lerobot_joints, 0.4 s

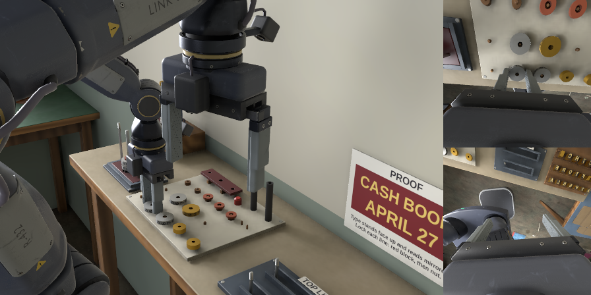R joints -5 -24 1 103 -20 102 3, 232 -306 300, 0 0 -100, 0 -100 0, 110. L joints -21 44 1 94 -24 52 20, 470 49 15, 0 0 -100, -32 -95 0, 35. Torso joints 489. Camera -198 -657 567, 72 56 -41, 62 -79 0
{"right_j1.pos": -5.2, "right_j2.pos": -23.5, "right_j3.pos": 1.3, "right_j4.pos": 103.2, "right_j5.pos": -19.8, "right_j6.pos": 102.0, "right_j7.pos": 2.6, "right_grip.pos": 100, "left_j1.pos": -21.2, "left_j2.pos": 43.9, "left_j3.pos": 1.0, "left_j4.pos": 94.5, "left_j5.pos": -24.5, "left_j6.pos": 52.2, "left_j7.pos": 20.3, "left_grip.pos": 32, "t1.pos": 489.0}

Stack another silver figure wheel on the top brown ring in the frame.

{"right_j1.pos": -5.2, "right_j2.pos": -23.6, "right_j3.pos": 1.3, "right_j4.pos": 103.2, "right_j5.pos": -19.8, "right_j6.pos": 102.0, "right_j7.pos": 2.6, "right_grip.pos": 100, "left_j1.pos": -18.7, "left_j2.pos": 38.4, "left_j3.pos": 1.8, "left_j4.pos": 90.4, "left_j5.pos": -22.9, "left_j6.pos": 60.5, "left_j7.pos": 14.5, "left_grip.pos": 23, "t1.pos": 489.1}
